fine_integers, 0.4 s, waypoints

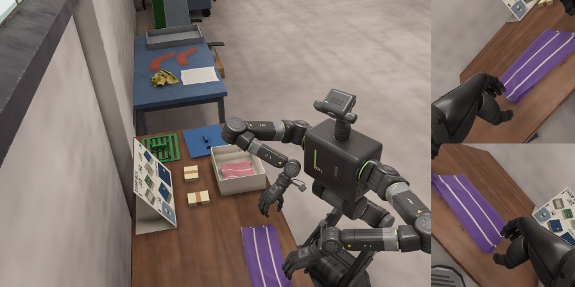R 325 -78 107, 0 0 -100, 98 -19 0, 44, tips 15 17 124, 21 76 125, 4 77 125, -13 77 122, -28 79 109. L 462 204 107, 0 -1 -100, -74 67 -1, 44, tips 15 -17 124, 21 -76 125, 4 -76 126, -13 -77 122, -28 -79 109. Base. Camera 1168 802 1356, -45 -68 -58, -80 59 -7
32519,-7840,10747,-24178,-20020,12,4443,1525,1700,12441,2084,7636,12505,431,7651,12507,-1285,7719,12192,-2785,7914,10909,46182,20365,10712,-12729,28706,-102,4422,1511,-1709,12441,2089,-7648,12517,398,-7613,12560,-1270,-7655,12203,-2795,-7896,10895,0,0,0

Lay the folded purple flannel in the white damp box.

39971,-6715,9689,-19114,-24872,-58,4490,1543,1709,12443,2096,7720,12538,404,7671,12584,-1282,7726,12188,-2788,7918,10906,45972,15612,9668,-5448,30931,44,4426,1500,-1722,12442,2085,-7630,12514,401,-7625,12560,-1267,-7662,12200,-2863,-7854,10948,-5,-8,1
